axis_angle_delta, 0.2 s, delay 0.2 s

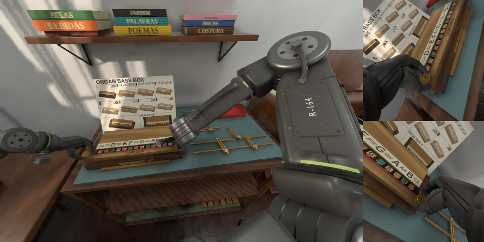R 451 -159 96, -1 0 -100, 96 -28 -1, 21, tips 14 23 104, 20 57 105, 5 57 105, -8 34 49, -18 34 44. L 554 205 97, -1 1 -100, -62 79 1, 22, tips 12 -22 104, 20 -56 105, 5 -57 104, -8 -33 49, -18 -34 44. Base. Head -24 40. Camera 131 -34 520, 70 -31 -64, -41 -91 0

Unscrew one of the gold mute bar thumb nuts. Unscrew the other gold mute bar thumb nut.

right position: 0.0 -0.1 -0.1; rotation: 0.01 0.00 1.00 42.1; gripper: 0.7; thumb: 0.0 1.9 -0.6; index: -0.1 -1.0 -0.3; middle: 0.0 -0.9 -0.3; ring: 0.0 0.1 -0.1; little: 0.0 0.0 -0.1
left position: -0.1 -0.2 0.0; rotation: -0.01 -0.01 1.00 40.2; gripper: 0.7; thumb: 0.4 -1.9 -0.6; index: -0.1 0.9 -0.2; middle: 0.0 0.8 -0.2; ring: 0.0 -0.1 -0.1; little: 0.0 -0.1 -0.1
base: 0.0 0.0 0.0
head: 0.1 0.0
